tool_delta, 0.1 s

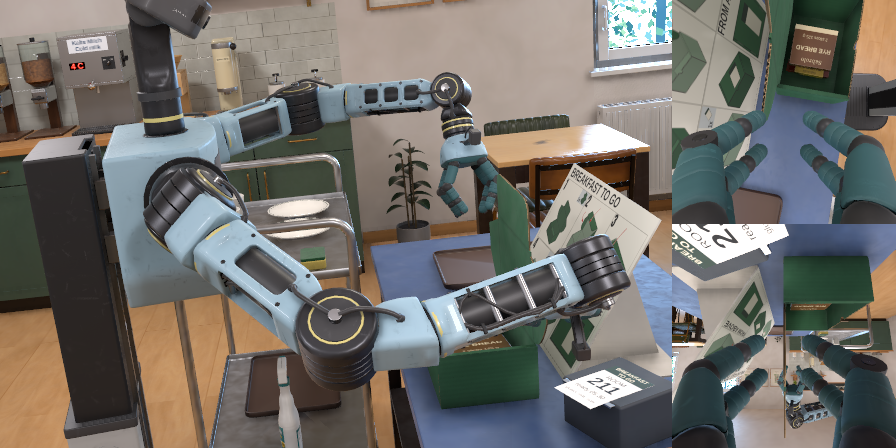R 256 470 1119, -3 53 85, -100 0 -4, 33, tips 19 -25 131, 19 24 131, -19 24 131, -19 -24 131. L 211 425 1521, 7 91 -40, -98 -1 -20, 33, tips 19 25 131, 19 -24 131, -19 -24 131, -19 24 131. Base. Camera 1511, -3 27 96, 99 10 0

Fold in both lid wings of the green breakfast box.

R500500500500500500501t500500500i500501500m500501500r500499500 L519476509494500516501t500500500i500500500m500500500r500500500 B500500500
